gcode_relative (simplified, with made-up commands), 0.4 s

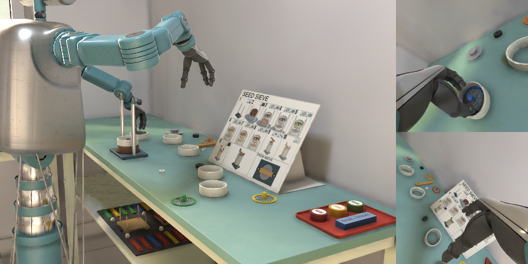R 410 -400 1099, 0 0 -100, 100 0 0, 96, tips 15 -12 123, 21 106 124, 4 106 125. L 635 234 817, 0 0 -100, -91 -41 0, 49, tips 15 -15 125, 24 -79 125, 6 -79 126. Base. Camera -676 -1533 1273, 68 70 -21, 72 -69 0

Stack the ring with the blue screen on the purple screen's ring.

T2 G91 G1 X0.1 Y-1.1 Z-6.6 A0.0 B0.0 C0.0 S96.0
T2 M100 (thumb) -0.1 20.4 -1.8
T2 M100 (index) -0.9 -19.5 -0.7
T2 M100 (middle) 0.1 -21.0 -0.8
